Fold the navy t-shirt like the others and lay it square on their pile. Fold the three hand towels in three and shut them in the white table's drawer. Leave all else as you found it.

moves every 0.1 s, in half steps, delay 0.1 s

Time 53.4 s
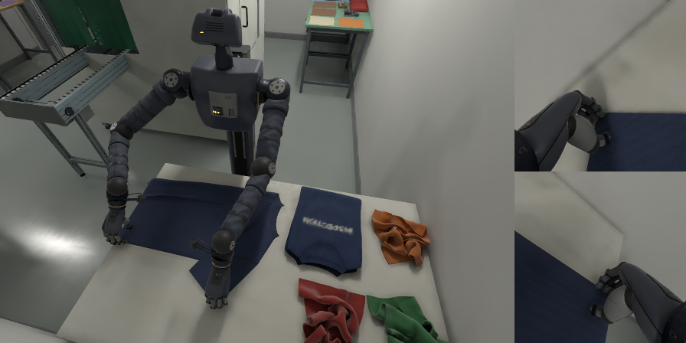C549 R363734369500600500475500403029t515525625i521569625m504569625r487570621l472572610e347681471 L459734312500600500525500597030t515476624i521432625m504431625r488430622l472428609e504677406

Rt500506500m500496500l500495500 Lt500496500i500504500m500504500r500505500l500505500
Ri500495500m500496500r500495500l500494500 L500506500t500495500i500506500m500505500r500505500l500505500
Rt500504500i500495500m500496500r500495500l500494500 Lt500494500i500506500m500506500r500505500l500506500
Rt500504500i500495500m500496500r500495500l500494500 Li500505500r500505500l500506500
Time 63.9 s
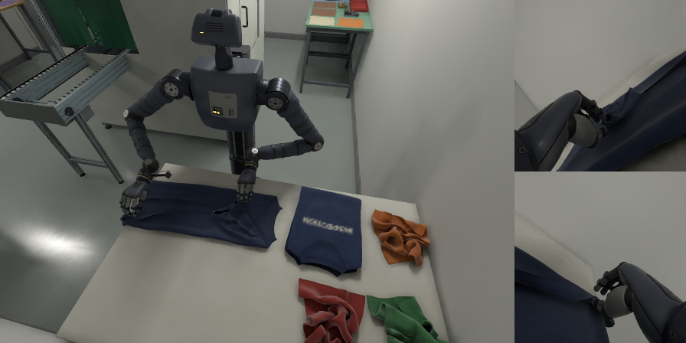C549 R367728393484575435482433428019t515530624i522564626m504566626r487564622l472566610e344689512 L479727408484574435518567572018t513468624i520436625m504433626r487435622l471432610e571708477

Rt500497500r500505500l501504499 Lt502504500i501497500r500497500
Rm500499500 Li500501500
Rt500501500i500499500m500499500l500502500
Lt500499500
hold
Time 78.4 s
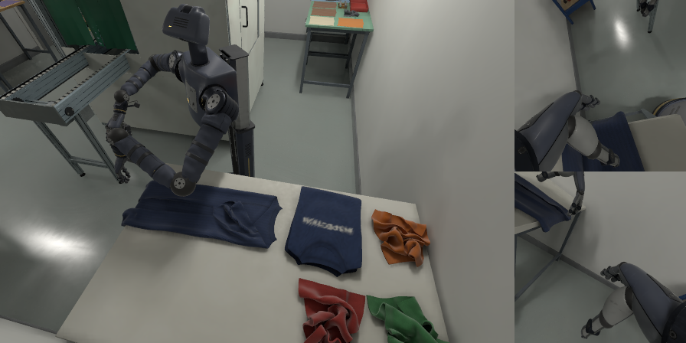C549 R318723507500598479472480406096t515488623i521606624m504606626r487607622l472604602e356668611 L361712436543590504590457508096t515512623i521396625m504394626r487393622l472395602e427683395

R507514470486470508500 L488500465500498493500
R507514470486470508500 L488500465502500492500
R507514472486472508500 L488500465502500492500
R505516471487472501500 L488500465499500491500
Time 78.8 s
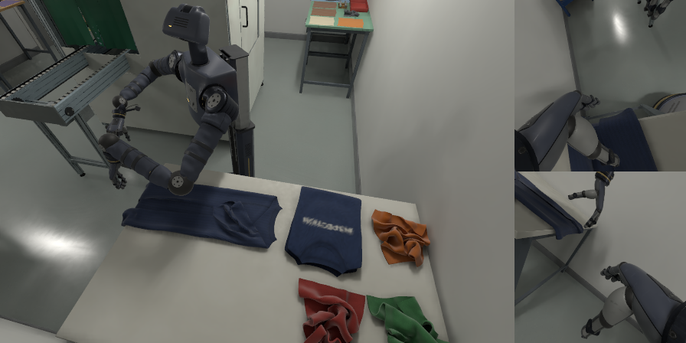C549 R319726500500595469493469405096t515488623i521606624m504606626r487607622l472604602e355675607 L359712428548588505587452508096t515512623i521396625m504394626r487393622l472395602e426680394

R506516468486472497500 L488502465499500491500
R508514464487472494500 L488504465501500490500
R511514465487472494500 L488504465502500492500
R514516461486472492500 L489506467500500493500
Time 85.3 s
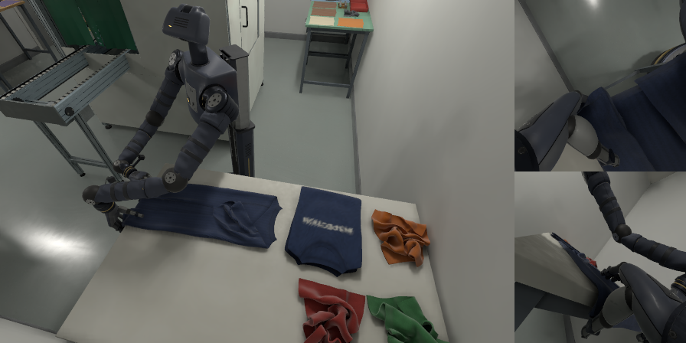C549 R375741434561567458555426463096t515488623i521606624m504606626r487607622l472604602e362705528 L363740391574567494567426495096t515512623i521396625m504394626r487393622l472395602e421679397

L500500500
hold
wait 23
R500492500 L500492500
R500482500 L500482500
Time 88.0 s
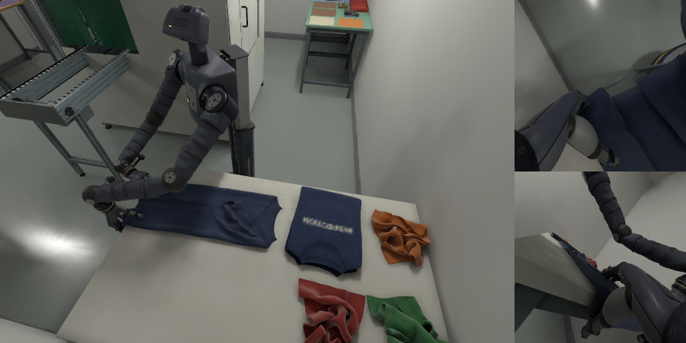C549 R375741434561567458555426463096t515488623i521606624m504606626r487607622l472604602e362705528 L363740391574567494567426495096t515512623i521396625m504394626r487393622l472395602e421678397

R498478501 L498478501
R498476501 L498478501
R497476502 L498478501
R498476501 L498478501
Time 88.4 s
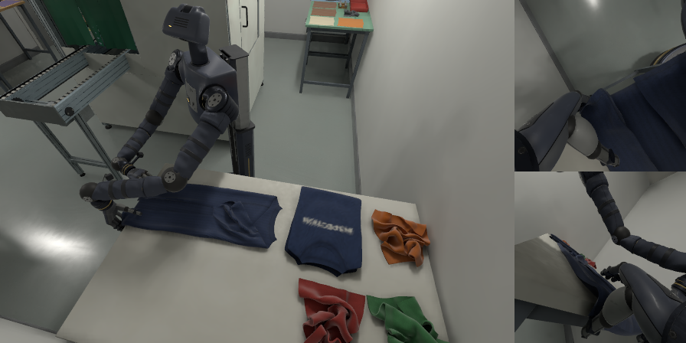C549 R375736434561567458555426463096t515488623i521606624m504606626r487607622l472604602e361705530 L363736391574567494567426495096t515512623i521396625m504394626r487393622l472395602e421677396

R498476501e487494510 L498476501
R498476501 L497476499
R496476500 L497476499
R496474500 L497474502
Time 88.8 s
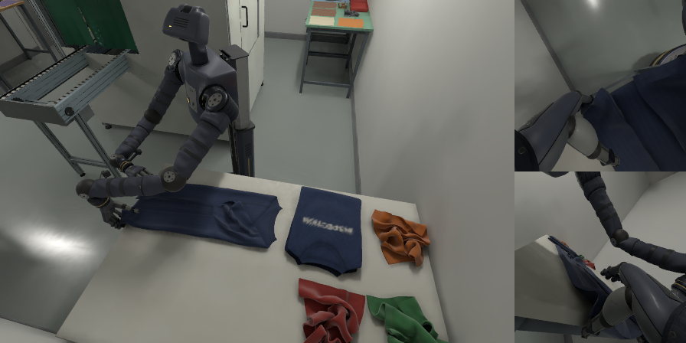C549 R374731435561567458555426462096t515488623i521606624m504606626r487607622l472604602e359704532 L362731391574567494567426495096t515512623i521396625m504394626r487393622l472395602e421675395

R496474500 L497474502
R497476502 L496476500
R497484502 L498484501
R498494501
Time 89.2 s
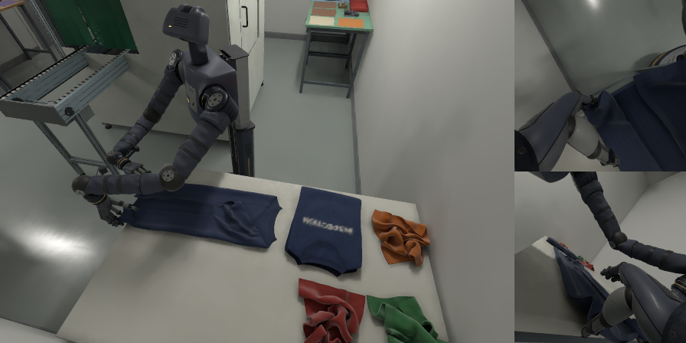C549 R374726435561567458555426463096t515488623i521606624m504606626r487607622l472604602e357703533 L362726391574567494567426495096t515512623i521396625m504394626r487393622l472395602e420674394

hold
hold
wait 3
R498502501t500504501i500498500m500499499r500498500l500499501 L497502499t500496502i500502501m500502500r500502500l500501501
R497504502t500514501i500490501m500491499r500490500l500493504 L496504500t500484502i500510501m500510500r500510500l500507504
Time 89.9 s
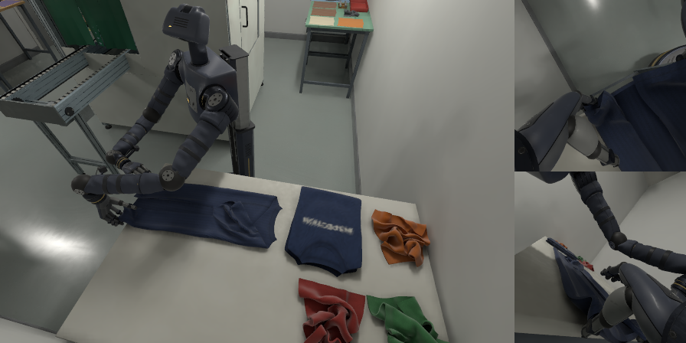C549 R373726435561567458555426463096t515488623i521606624m504606626r487607622l472604602e357703533 L361725391574567494567426495096t515512623i521396625m504394626r487393622l472395602e420673394

R495504503t500516501i500486501m500488500r500488500l500492504 L494504501t500483502i500512501m500512500r500511500l500509505
R495502503t500513500i500486500m500487500r500490499l500492504 L494504501t500488500i500511500m500511500r500510499l500509505
R495502503t500512500i500488500m500487500r500489500l500492503 L494502501t500491499i500509499m500511499r500510499l500510504
R495504503t500512500i500488500m500488500r500488500l501492503 L496504500t500490500i500510500m500512500r500511500l500509502
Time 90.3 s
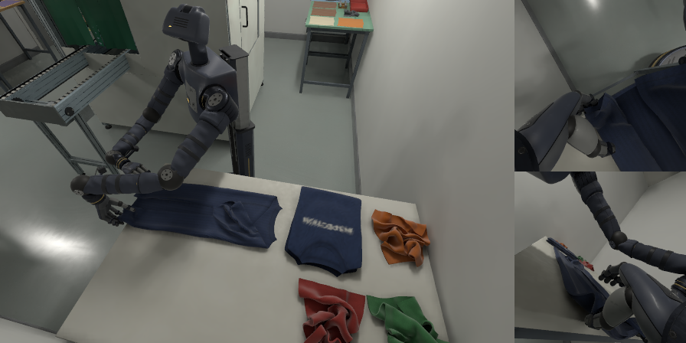C549 R372726435561567458555426463070t515505624i521589625m504592625r487594622l472595607e357703533 L360726391574567494567426495071t515495625i521410626m504407626r487406622l472406607e419673395

R495504503t500506500i500494500m500488500r500488500l501491502 L496504500t500494500i500511500m500512500r500513500l500508501
R495504503t500504500i500495500m500495500r500494500l500493501 L494504501t500495500i500505500m500506500r500506500l500505500
R495504503t500503500i500496500m500496500r500495500 L494504501i500504500m500505500r500505500l500505500
R495504503t500506500i500496500m500499500r500494500l500492500 L496504500t500497500i500502500m500504500r500503500l500505500
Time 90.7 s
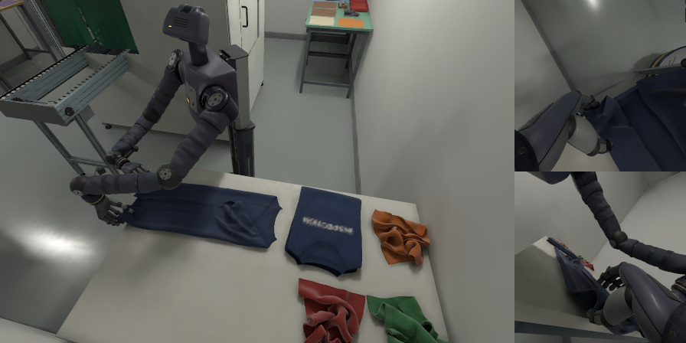C549 R371727436561567458555426463050t515514624i521580625m504580625r487581622l473584610e357703533 L359727392574567494567426495052t515486624i521420626m504419625r487419621l472416609e418673396

R497502502t500501500i500498500m500498500r500497500l500498500 L496504500i500503500m500501500r500507500l500507500
R497502502t500506499i500496500m500498500r500494500l500493500 L494504501t500490499i500507499m500503499r500507500l500507500
R495504503t500499500i501500500m500499500r500501500l500500499 L494504501t500498500i500502500m500501500r500504500l500503500
R495504503i500501500 L495504503t500501500i500499500r500497500l500497500
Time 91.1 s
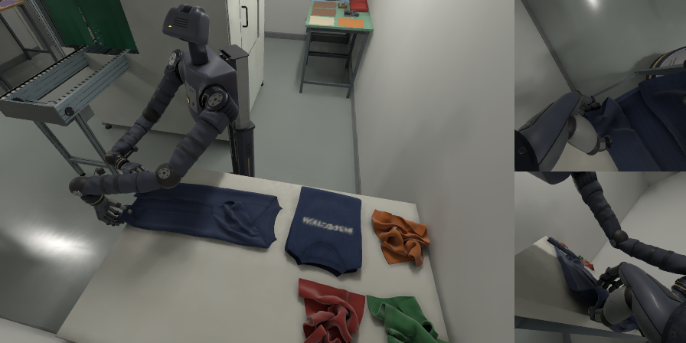C549 R370728437561567458555426463042t515519624i521575625m504577625r487575622l472578610e357703533 L358728392574567494567426495041t515480624i521426625m504423625r487426622l472424609e416673397

R495504503l500503500 L495504503i500497500
R495504503 L496504500
R497504502 L496504500t500501500
R497502502 L496504500
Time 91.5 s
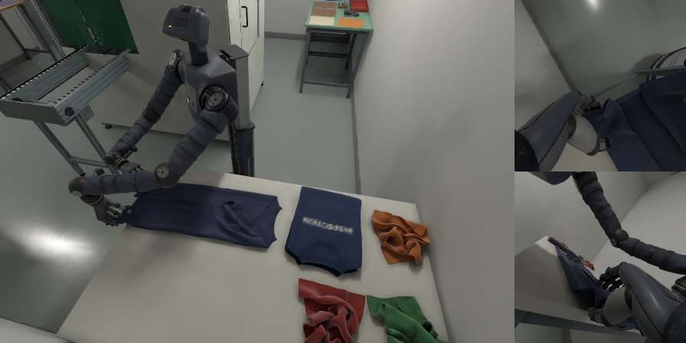C549 R369729437561567458555426463045t515517624i521577625m504577625r487578622l472580609e357703533 L357729392574567494567426495045t515483624i521423625m504423625r487422621l472421609e415673398

hold
R498500501 L498500501
hold
hold
hold
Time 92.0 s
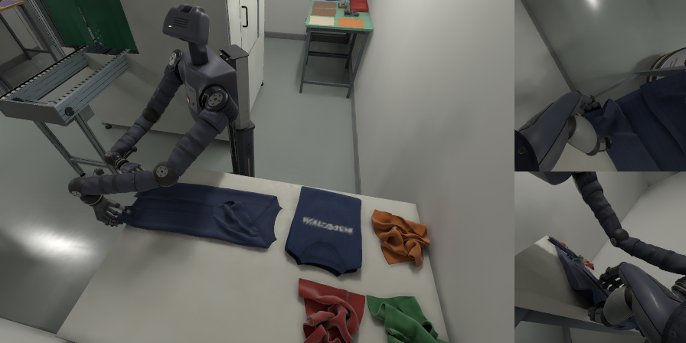C549 R369729437561567458555426463045t515517624i521577625m504577625r487578622l472580609e357703533 L356729392574567494567426495045t515483624i521423625m504423625r487422621l472421609e414673399

hold
R500502500t500506500i500495500m500495500r500495500l500496500 L500500500t500495500i500505500m500505500r500505500l500505500
R498504501 L497502499
R496504500i500495500m500495500r500495500l500496500 L496504500t500495500i500505500m500505500r500505500l500505500
R496502500t500504500i500495500m500495500r500495500l500496500 L494504501t500496500i500504500m500505500r500505500l500505500
R497502499t500504500i500495500m500495500r500495500l500496500 L494504501t500496500i500504500m500505500r500505500l500505500
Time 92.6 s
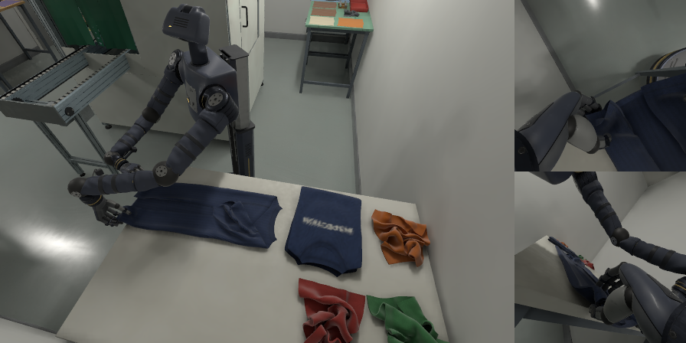C549 R368730437561567458555426462034t515522624i521572625m504572625r487572622l472576609e357703533 L355730392574567494567426495035t515478624i521428625m504429625r487428621l472426609e413673400

R497504499t500504500i500495500m500495500r500495500l500496500 L496504500t500496500i500504500m500505500r500505500l500505500
R497504499t500505500i500495500m500495500r500495500l500495500 L496504500t500496500i500504500m500505500r500505500l500505500
R496504500t500505500i500495500m500495500r500495500l500495500 L496504500t500496500i500504500m500505500r500505500l501505500
Rt500505500i500495500m500495500r500494500l500495500 L496502500t500495500i500505500m500505500r500505500l501505500
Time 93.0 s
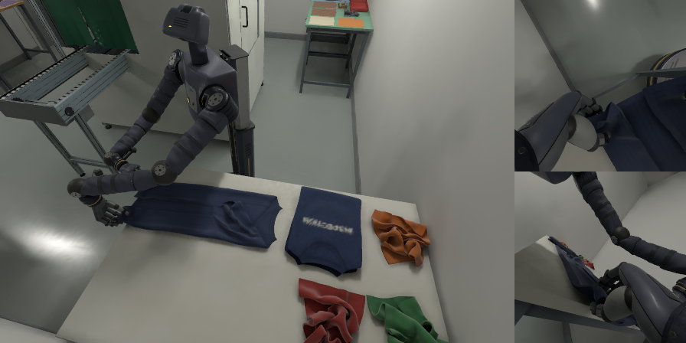C549 R367731437561567458555426463023t515527625i521565625m504565625r487566622l472570609e357702532 L354731392574567494567426495024t515474625i521433625m504435625r487434622l472433609e412673401

R496502500t500505500i500495500m500495500r500494500l500494500 L496502500t500495500i500505500m500505500r500505500l500505500
R497504499t500505500i500495500m500495500r500494500l500494500 L496504500t500495500i500505500m500505500r500505500l500505500
R497504499t500505500i500495500m500495500r500494500l500494500 L496504500t500495500i500505500m500505500r500505500l500505500
R498504501t500506500i500494500m500495500r500494500l500494500 L494504501t500495500i500505500m500505500r500505500l500505500
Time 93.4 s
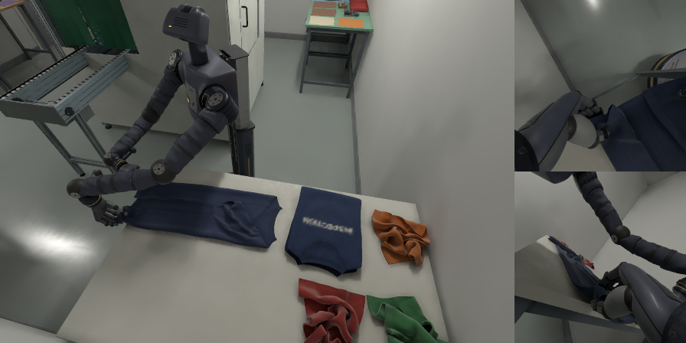C549 R367731437561567458555426463011t515533625i521559626m504559625r487558622l472563609e357702531 L353732392574567494567426495012t515468625i521439625m504441625r487441622l472439609e411673402

R498502501t500506500i500494500m500495500r500494500l500494500 L494502501t500495500i500505500m500505500r500505500l500505500
R498502501t500508499i500493499m500495500r500494500l501494500 Lt500494500i500506500m500506500r500505500l500505500
Rt500504499i500491499m500494500r500494499l501494500 L500500500t500493500i500507500m500506500r500505500l500505500
Rm500494499r500495499l500494500 Lt499492499i500507499m500506499r500505500l500505500
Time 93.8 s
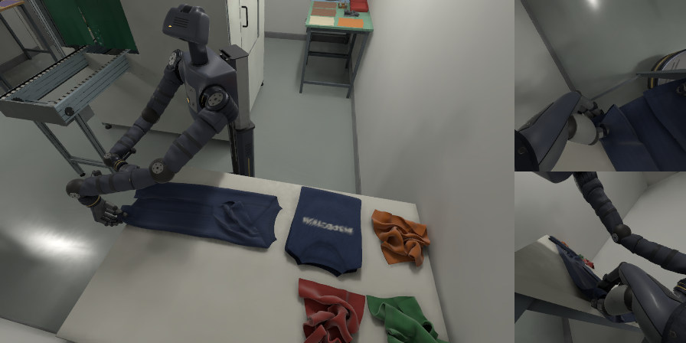C549 R366732437561567458555426463007t515533626i521556627m504554626r487551622l472555610e357702531 L352732392574567494567426495004t515464625i521444626m504447626r487447622l472446609e410673403

Ri500496499m500493499l500495500 Li500509498m500506499r500505500l500505500
Rt501521494i499491497m501496498 Lt501482494i499510496m501506497
Rt503534488i498485494m501494496 Lt503469487i498516493m501509495
Rt505543480i498479490m501491494 Lt505459480i497521490m502512493
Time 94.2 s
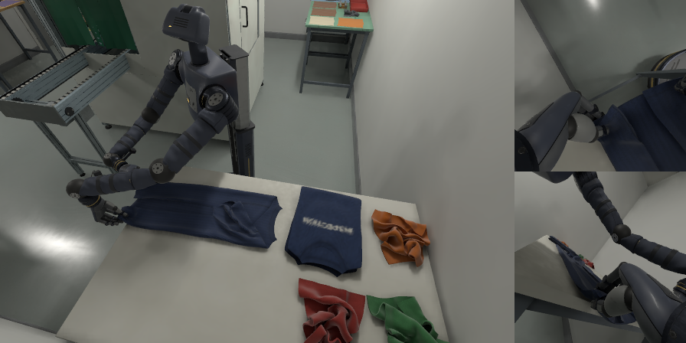C549 R366732437561567458555426463005t515532626i521554627m504551626r487548622l472549610e357702531 L352732392574567494567426495001t515464626i521447626m504448627r487452622l472451609e410673403

hold
hold
hold
Rt505541480i499478490m501489494
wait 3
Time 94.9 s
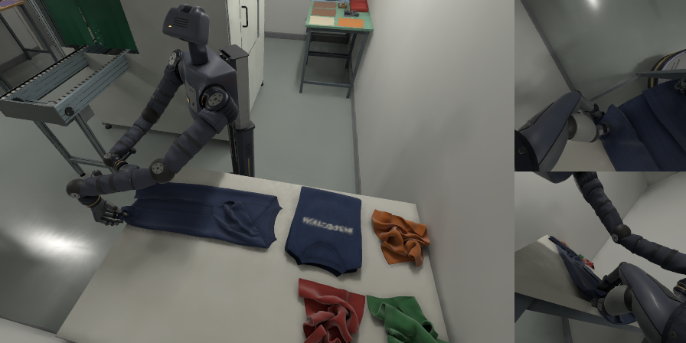C549 R366732437561567458555426463003t515534626i522554626m503552626r487549622l472549610e357702531 L352732392574567494567426495000t517463626i523447626m509447627r487453622l472452609e410673403

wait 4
R522476501502502503500 L521476492501498506500
R544452499504502507500 L544450484501498513500
R557442500505502509500e491504543 L558438480501496516500
R558444499507504507500 L559440482502496515500
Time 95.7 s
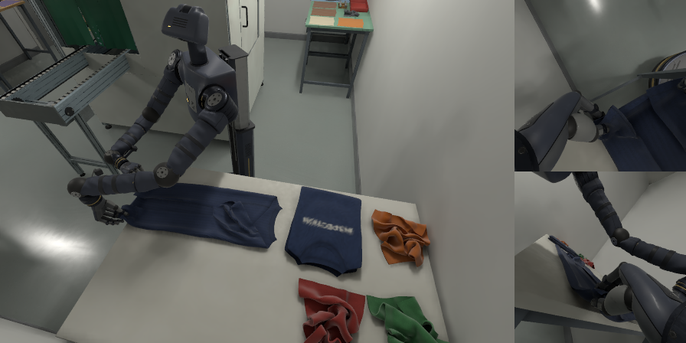C549 R370727437560569458557427461003t515534626i522554626m503552626r487549622l472549610e356703535 L356728391571570495570429496000t517463626i523447626m509447627r487453622l472452609e417673396

R554444500506504506500 L556444484502496515500
R551446499504504507500 L553448486502496515500e579488456
R550448497505504509500 L553448486501496513500
R551450495507502507500 L553448486501494513500
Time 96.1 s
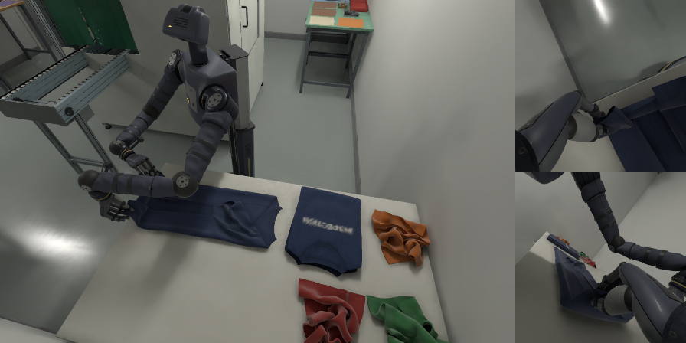C549 R382716437554574460560433456003t515534626i522554626m503551626r486549622l472549610e354703541 L368716388562578497578438497000t517462626i523447626m509447627r487453622l472452609e435672385

R551450495507502507500 L554450488499492514500
R550452493507504507500 L551450487499492514500
R548452494506504510500 L550452490501492513500
R548452494506504510500e476470480 L550452490501492513500
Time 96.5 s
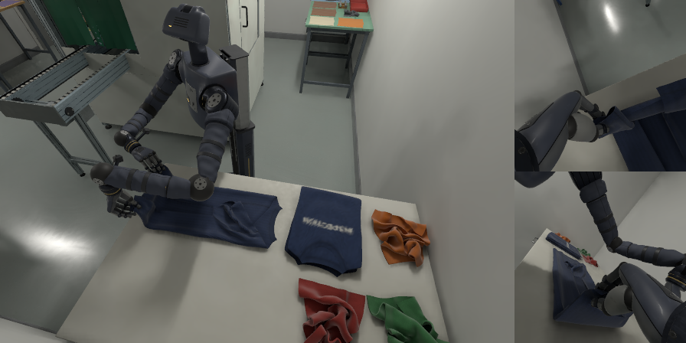C549 R392706436548579463562439451003t515534626i522553626m503551626r486549622l472549610e351699539 L379705385553585499585447501000t517462626i523447626m509447627r487453622l472452609e450669380

R551454495507504507500i497478490r502494497 L552454489499492514500
R551456492507504507500 L554456488501492516500
R553458491507504507500 L556458489501492516500
R554458492508504509500 L556458489499492514500
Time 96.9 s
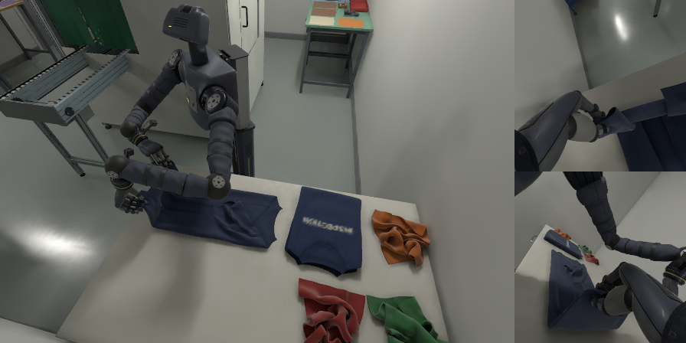C549 R402696434542584465565446447003t515534626i522553626m503551626r487548622l472549610e347693534 L389696383543590502590457506000t517462626i523447626m509447627r487453622l472452609e466665377

R556460491508504509500r501496498 L558460488499490514500
R558462490509504511500t505542480 L559462485499490514500
R562464490509504511500 L562464486499490514500
R565464488509504511500 L563464484498490513500
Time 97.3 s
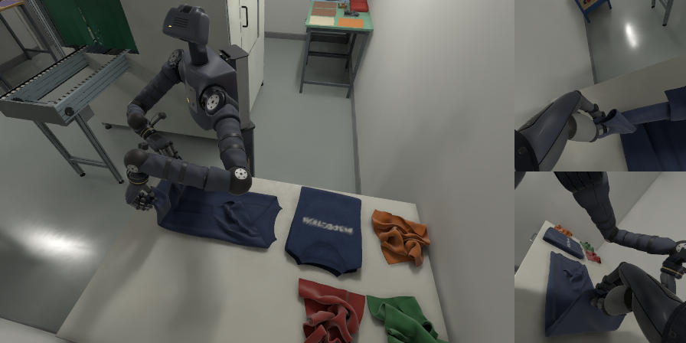C549 R414688432535589469567454442003t515534626i522553626m503551625r487548622l472549610e345686524 L401688381533594503594467512000t517462626i523447626m509447627r487453622l472452609e484657377

R567466487511506510500 L566464485498490513500
R567466487511506510500e513440429 L568466484498490515500
R570468488511504510500e508416429 L568468484498490515500e599382568
R565472488509504511500e508406434 L566470485499490514500
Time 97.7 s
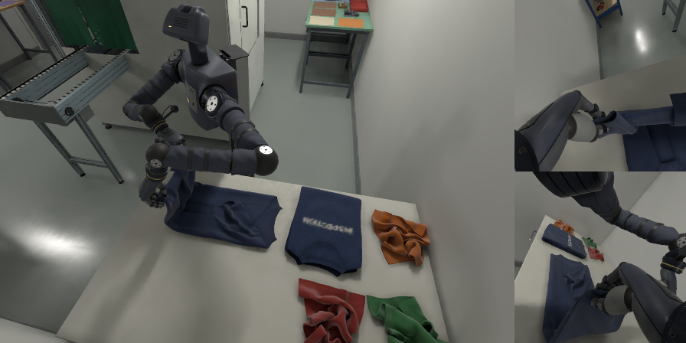C549 R427681429527593475568463437003t515534626i522553626m503551625r487548622l472549610e348676510 L415681378524597504595476519000t517462626i523447626m509447628r487453622l472452609e506637384

R540484492e509434457 L542480488499492510500
R515494498e502476487
R497498499502502499500e502496496
R496498500
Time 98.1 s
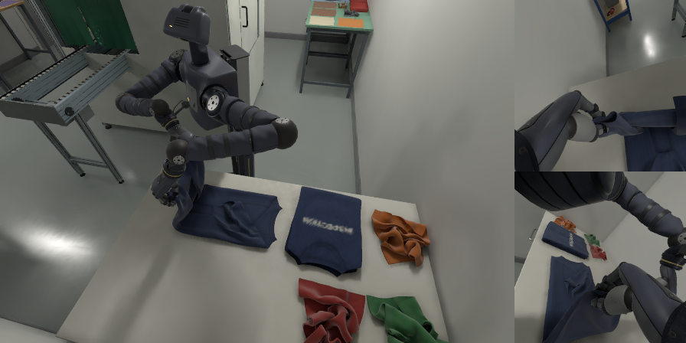C549 R437677428522595478568469434003t515534626i522553626m503551625r487548622l472549610e349663501 L424677377517598504596483524000t517462626i523447626m509447628r487453622l472452609e517624394

hold
hold
hold
hold
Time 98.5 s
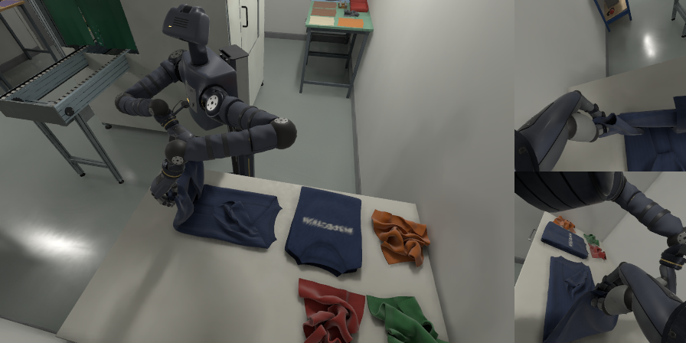C549 R436677428522595478568469433003t514534626i522553626m503551626r487549622l472549610e349663501 L424677377517598504596482524000t517462626i523447626m509447628r487453622l472452609e517624394

hold
R498500501
R498500501 L496498498 B500500501
L495498496500502500500 B500500502
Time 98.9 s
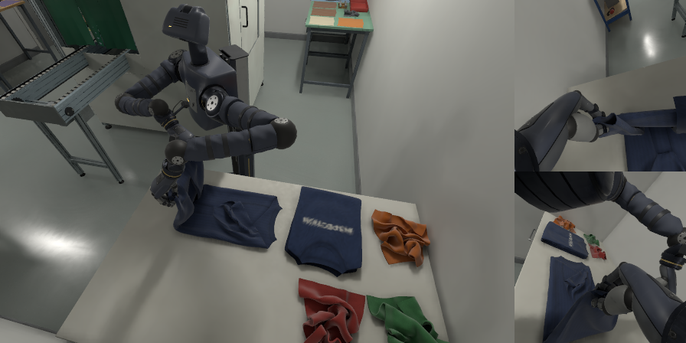C549 R436677428522595478568469433003t514534626i522553626m503551626r487549622l472549610e349663501 L423677377517598504596482524000t517462626i523447626m509447628r487453622l472452609e517624394

R496500500 L495498496 B499500504
L492500495 B499500505
R496500500500502500500 L493500497 B499500506
R494500501 L489498497 B499500507
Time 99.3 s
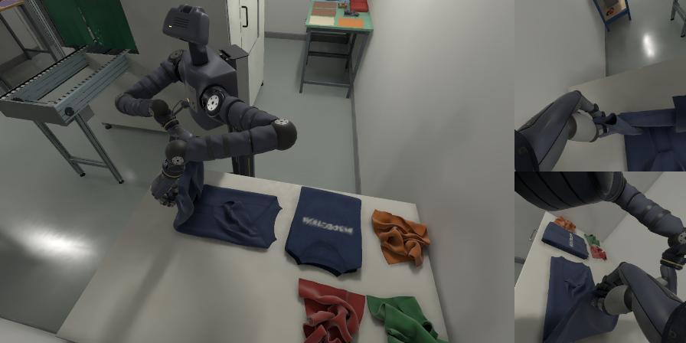C549 R437677428522595479569469434003t513534626i522553626m503552626r487549622l472549610e349663500 L424677376517598504596482523000t517462626i523447626m509447628r487453622l472452609e517625394

R489500502500502500500 L486498499498502501500 B499500509
R487498501500502500500 L483500499498504501500 B499500510
R487498501500504500500 L481500499500504500500 B498500511
R485500502500504500500 L478500499 B498500512
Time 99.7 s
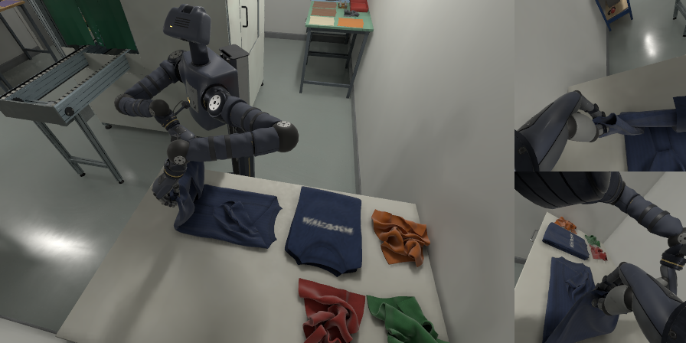C549 R437677427522595478569469435003t513534626i522553626m503552626r487549622l472549610e349663499 L425677376517598504595483524000t517462626i523447626m509447628r487453622l472452609e519627393

R485500502500504500500 L477498499500504500500 B498500513
R482500501502506499500 L473498501498504501500 B498500514
R479500500502506499500 L469500501498506501500 B498500515
R479500502500506500500 L469500501500506500500 B498500516
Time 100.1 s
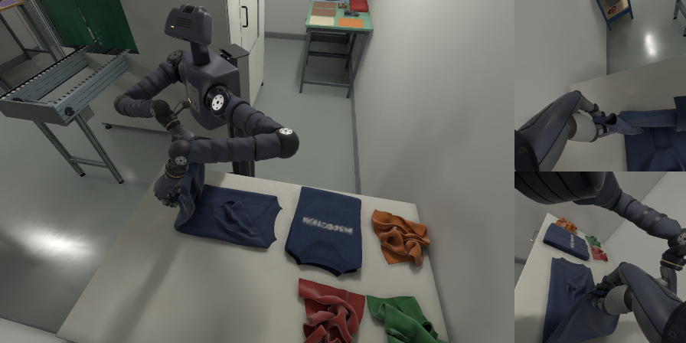C549 R438677427523595478569469435003t514535626i522553626m503552626r487549622l472549610e348664497 L426677376517598504595482525000t517462626i523447626m509447628r487453622l472452609e519633392

R479500502501506502500 L467500501500506500500 B497500516
R477500503501506502500 L465500502500506500500 B497500517
R475500503500506500500 L464500504501506502500 B497500518
R474500501502508499500 L462498504500506500500 B497500520
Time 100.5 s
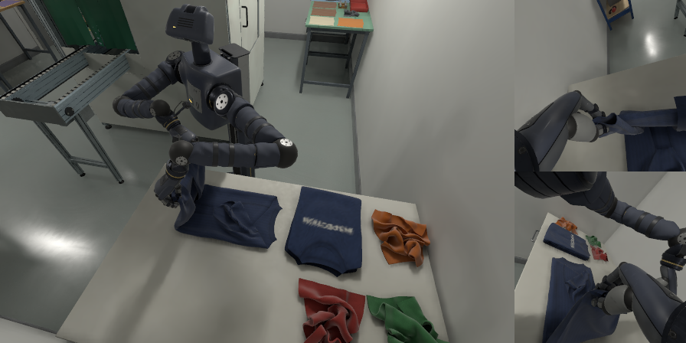C549 R438677427522595479570469435002t514535626i522553626m503552626r487549622l472549610e348664496 L427677375517598504595482525000t517462626i523447626m509447628r487453622l472452609e519642390

R472500501502508499500 L460498503498506501500 B497500520
R472500501500508500500 L458500503498508501500 B497500521
R470500501500508500500 L458500502500508500500 B497500522
R469500504500508500500 L456498502500508500500 B497500522
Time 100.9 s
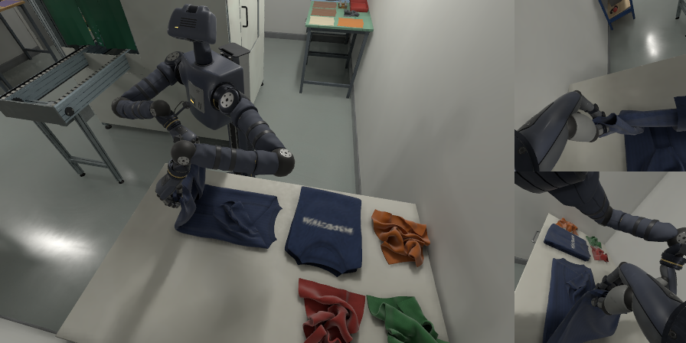C549 R439677427523595479570469436002t515535626i522553626m503552626r487549622l472549610e347664493 L428677375517599504595483526000t517462626i523447626m509446628r487453622l472452609e517652389

R469500503500508500500 L453500505500508500500 B496500523
R467500503500510500500 L449500505500508500500 B496500523
R467500503502510499500 L451498504498510501500 B496500524
R465500503503510501500 L451498505498510501500 B497500524
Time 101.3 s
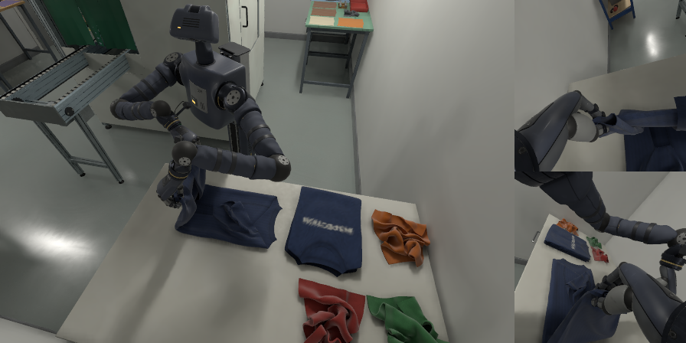C549 R440677427523595479570469436002t515535626i522553626m503552626r487549622l472549610e346665491 L429677375517598505595482527000t517462626i523447626m509446628r487453622l472452609e515659390

R465500502501510502500 L449500505500510500500 B496500525
R465498501500510500500 L447500504500508500500 B496500525
R464500503500510500500 L446500506500510500500 B496500525
R464500504500510500500 L446498507500510500500 B496500525
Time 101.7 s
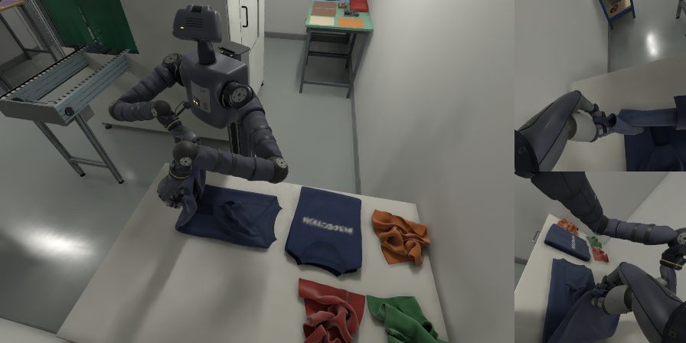C549 R440677427523595479571469436002t515535626i522553626m503552626r487549622l472549610e345665489 L429677375517598505595482527000t517462626i523447626m509446628r487453622l472452609e513662391

R464500502502510500500 L444500504500510500500 B496500526
R464500501502510500500 L444500505498510500500 B496500526
R464500502500510500500 L446500504498510500500 B496500526
R462500504500510500500 L446498505500510502500 B496500525
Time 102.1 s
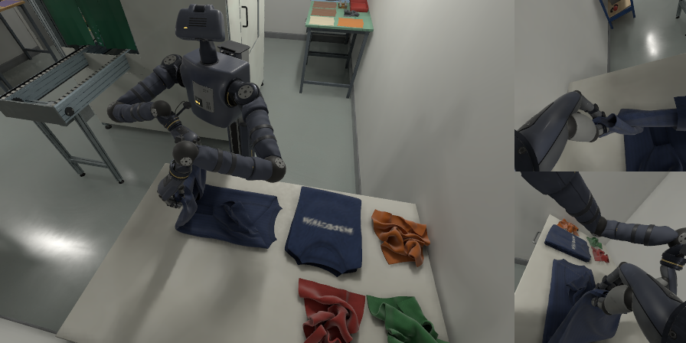C549 R440677427523595480571469437002t515536626i522553626m503552626r487549622l472549610e344665486 L429677375517598505595482527000t517462626i523447626m509446628r487453622l472452609e512664394

R462498503500510500500 L444498506500510502500 B496500526
R462500503500510500500 L442498507498510500500 B496500526
R462500504500510500500 L444500506498510500500 B496500525
R464500503502510500500 L444500505500510500500 B496500525
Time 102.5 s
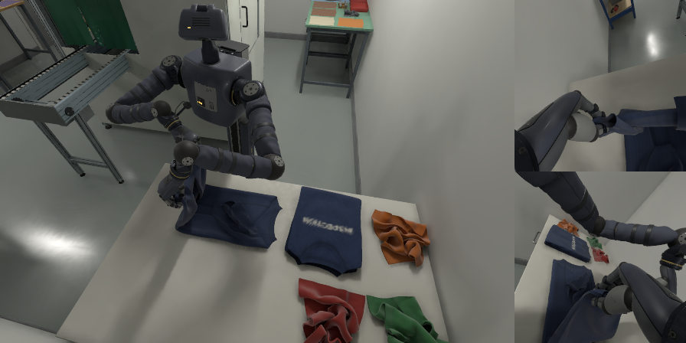C549 R440677427523595479571469437002t515536626i522553626m503552626r487549622l472549610e343666484 L430677375517598505595482527000t517462626i523447626m509446628r487453622l472452609e511664397

R464498502502512502500 L444500506500510500500 B497500525
R464500502500512502500 L446500504500510500500 B497500524
R464500503500510500500 L446500505500510502500 B496500523
R464500504500510500500 L446500506500510502500 B496500523
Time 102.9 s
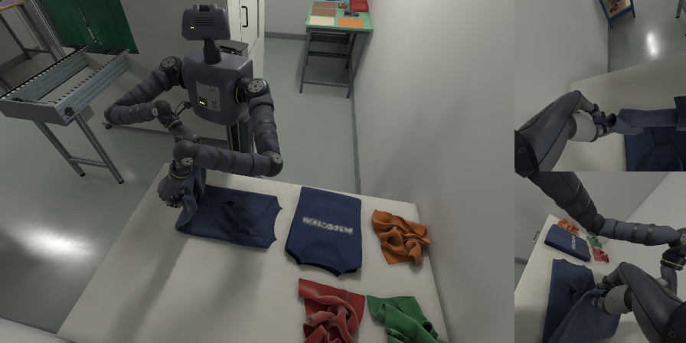C549 R440677426523595479571469436002t515536626i522553626m503552626r487549622l472549610e342665482 L429677375517598505595482527000t517462626i523447626m509446628r487453622l472452609e509663400

R464498504500510500500 L450498506498508500500 B496500524
R466500503500508500500 L452498505498508500500 B497500523
R468500503502508500500 L452500504500508500500 B497500522
R468500502502510500500 L450498503500510502500 B497500521
